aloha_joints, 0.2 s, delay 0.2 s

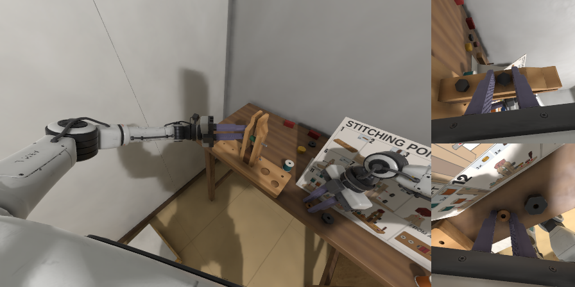R joints 75 57 -98 96 -85 66 -74, 433 -261 15, -8 24 -97, -95 -32 0, 25. L joints 68 35 -101 65 21 48 139, 593 27 164, 27 -96 -1, -1 -1 100, 33. Torso joints 392. Base. Head 15 47. Camera 147 21 561, 66 18 -73, 26 -97 0
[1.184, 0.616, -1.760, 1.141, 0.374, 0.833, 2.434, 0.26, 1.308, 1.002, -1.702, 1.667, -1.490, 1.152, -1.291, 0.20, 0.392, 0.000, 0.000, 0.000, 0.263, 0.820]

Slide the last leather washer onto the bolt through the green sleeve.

[1.183, 0.617, -1.760, 1.141, 0.374, 0.833, 2.434, 0.00, 1.313, 1.005, -1.700, 1.672, -1.488, 1.159, -1.289, 0.00, 0.393, 0.000, 0.000, 0.000, 0.262, 0.820]
